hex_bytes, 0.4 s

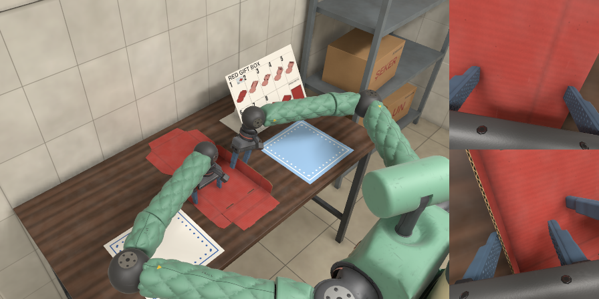R 52 1151 1174, -25 94 -22, -70 -33 -63, 61. L -71 1199 1061, 0 100 0, -74 0 -67, 110. Base. Camera 1214, 0 68 74, 100 0 0

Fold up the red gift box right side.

8058E388C800800800745800800800800800800000800800800
